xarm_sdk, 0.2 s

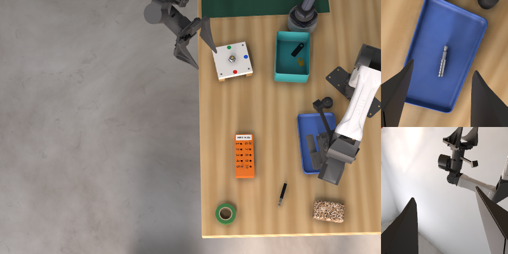R 405 -39 208, -6 98 -17, -100 -6 -5, 75. L 279 348 100, -21 -28 -94, -87 49 5, 75. Camera 866 568 1627, -19 -31 -93, -75 65 -7
right.set_servo_cartesian([405.4, -39.2, 207.9, -165.0, 79.6, -71.5])
right.set_gripper_position(848)
left.set_servo_cartesian([278.9, 348.0, 100.3, 176.9, -20.4, -118.4])
left.set_gripper_position(845)

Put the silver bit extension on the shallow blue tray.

left.set_servo_cartesian([279.0, 348.4, 102.1, 176.9, -20.6, -118.4])
